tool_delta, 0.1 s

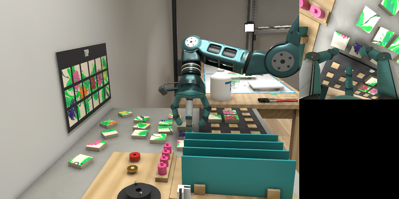R 112 303 764, -2 100 0, 21 1 98, 60, tips 0 -38 152, 34 20 152, -33 19 152. Base. Camera 366, -1 27 96, 100 5 0

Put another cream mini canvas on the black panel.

R510464516500498489501t500501500i500500500m500500500
